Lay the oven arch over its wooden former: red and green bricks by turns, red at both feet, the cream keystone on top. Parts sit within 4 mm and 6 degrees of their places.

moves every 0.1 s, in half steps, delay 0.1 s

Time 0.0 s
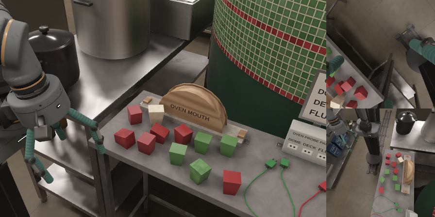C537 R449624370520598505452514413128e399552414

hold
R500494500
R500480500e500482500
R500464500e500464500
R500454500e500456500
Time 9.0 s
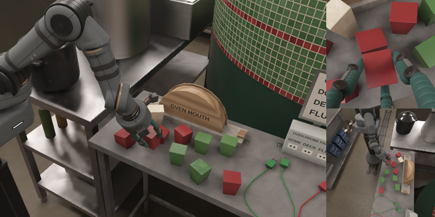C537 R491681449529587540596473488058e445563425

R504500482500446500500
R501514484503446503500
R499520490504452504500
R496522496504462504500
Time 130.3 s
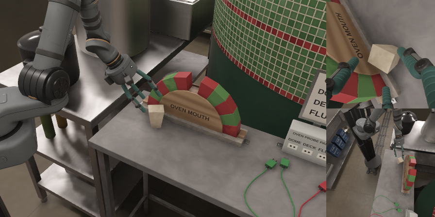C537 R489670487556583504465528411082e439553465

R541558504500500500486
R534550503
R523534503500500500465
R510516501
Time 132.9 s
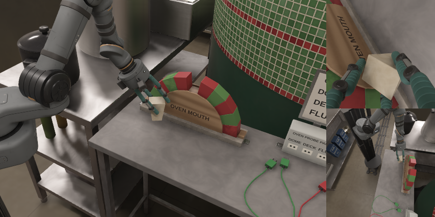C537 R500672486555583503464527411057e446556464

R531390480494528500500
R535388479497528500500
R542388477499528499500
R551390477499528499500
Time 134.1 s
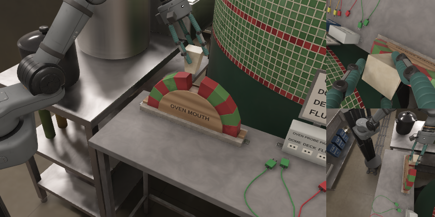C537 R533618486548583473423526442057e452557467

R514564520
R504552507
R500528500
R499508499
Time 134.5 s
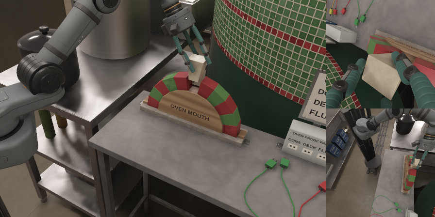C537 R536631491549582471421528445057e456564473

hold
hold
R499500501
R499502501
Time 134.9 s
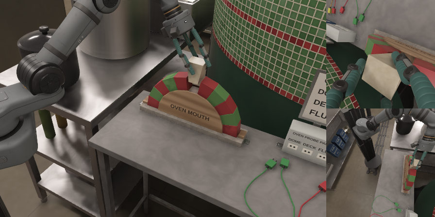C537 R536632490549583472421528445057e456564472

R500506500
R500508500
R500510500
R500510500
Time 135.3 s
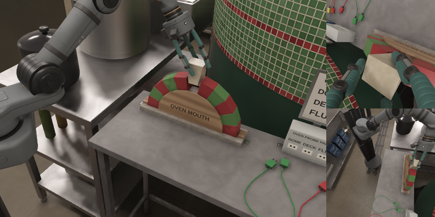C537 R536634491549583472421528445057e456565473

R500508500
R500508500500500503500
R499508499
R500508500
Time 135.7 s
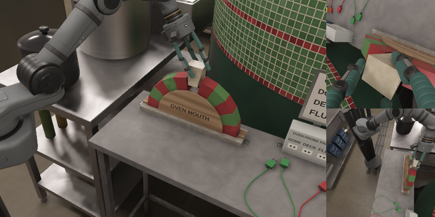C537 R536636491548583472421527445057e457565473

R500508500
R499508501
R497508500
R499508499
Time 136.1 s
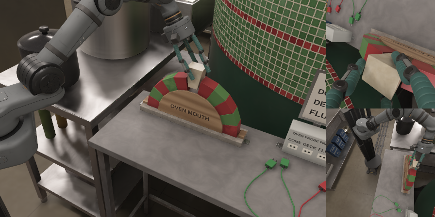C537 R536638491548583472421527445057e457566473

R500508500
R500508500
R500508500
R500510500
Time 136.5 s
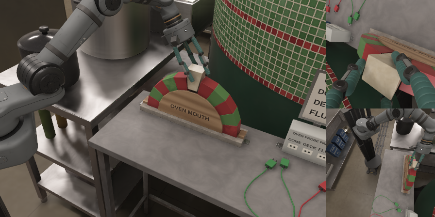C537 R536641491548583472421527445057e457566473

R499510499
R499508499
R500506500
R499508501
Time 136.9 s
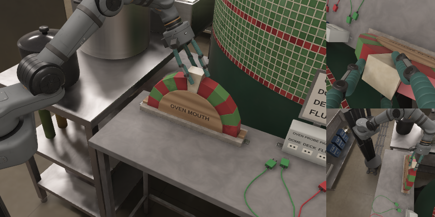C537 R536643491548583472421527445057e458567473

R500508500
R500504500
hold
hold
R499502501500500500516
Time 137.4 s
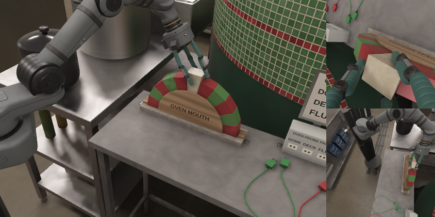C537 R536644491548583472421527445057e458567474

hold
hold
R497496500
R490484504
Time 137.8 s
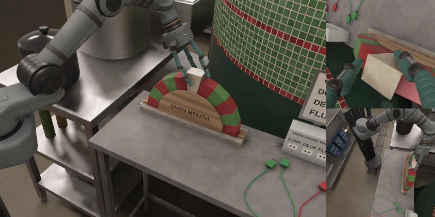C537 R536644491548583472421527445071e458567474

R480470509
R466452514
R452438517500500500537
R439428516
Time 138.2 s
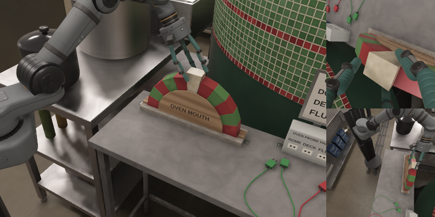C537 R532638493548583472421527445073e454564474

R432428509
R434434504
R441444503
R453458502
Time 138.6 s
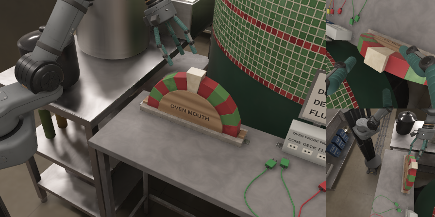C537 R518622495549583473422528445096e443555472

R467472502499502501500
R483486500
hold
R501500499
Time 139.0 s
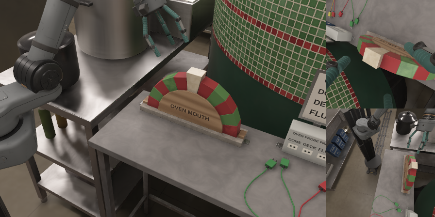C537 R510615496549583472421528445110e438551470

hold
hold
hold
hold
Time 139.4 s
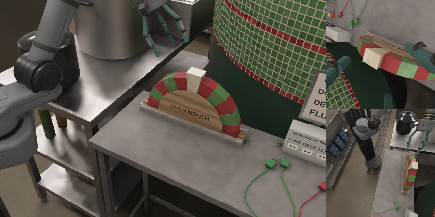C537 R511615496548583472421527445110e438551471

hold
hold
hold
hold
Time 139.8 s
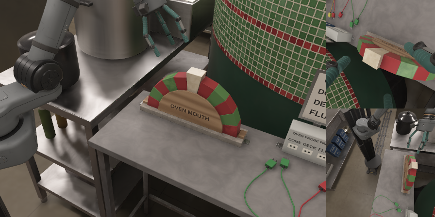C537 R511615496548583472421527445110e438551471

hold
hold
hold
hold
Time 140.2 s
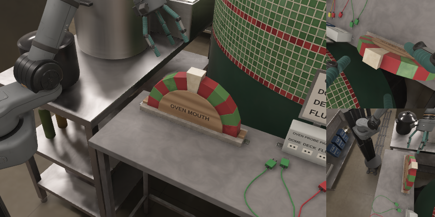C537 R511615496548583472421527445110e438551471

done
